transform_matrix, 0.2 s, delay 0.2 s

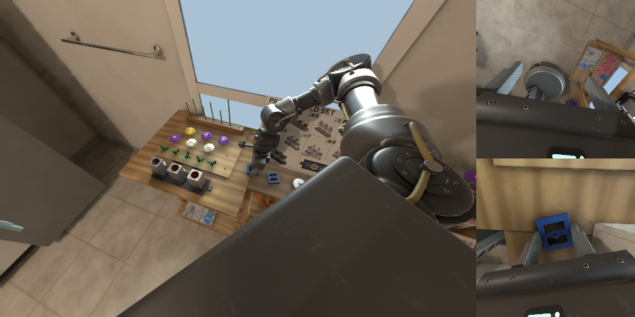R 407 -325 18, 10 13 -99, 78 -62 0, 50. L 480 440 202, 0 0 -100, 68 -74 0, 110. Base. Head -34 54. Camera 111 -41 649, 49 -33 -81, -56 -83 0
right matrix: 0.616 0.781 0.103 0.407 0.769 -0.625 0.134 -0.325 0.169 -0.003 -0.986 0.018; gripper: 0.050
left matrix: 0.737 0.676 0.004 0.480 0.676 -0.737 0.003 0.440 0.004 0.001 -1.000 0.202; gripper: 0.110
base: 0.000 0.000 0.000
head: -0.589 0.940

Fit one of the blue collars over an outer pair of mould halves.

right matrix: 0.616 0.781 0.105 0.412 0.769 -0.625 0.133 -0.317 0.169 -0.001 -0.986 0.044; gripper: 0.041
left matrix: 0.737 0.676 0.003 0.481 0.676 -0.737 0.003 0.440 0.004 0.000 -1.000 0.202
